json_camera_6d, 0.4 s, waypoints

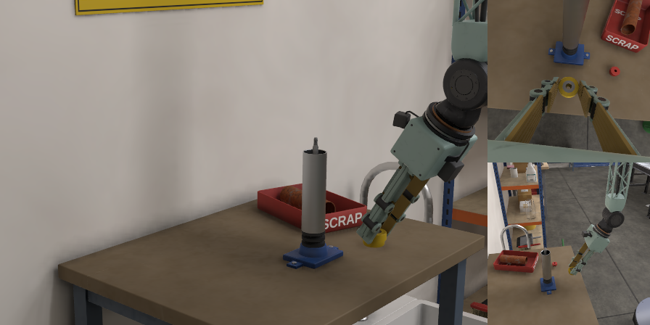R 252 118 1521, -39 74 55, 68 -17 71, 46. Camera 577, 0 -97 -24
{"arm": {"position": [0.252, 0.118, 1.521], "rotation": [-0.618, -0.653, 0.438, 0.684, -0.172, 0.709], "gripper": 0.046}}

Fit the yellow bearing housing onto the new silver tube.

{"arm": {"position": [0.219, -0.041, 1.510], "rotation": [-0.623, -0.652, 0.432, 0.678, -0.175, 0.714], "gripper": 0.036}}
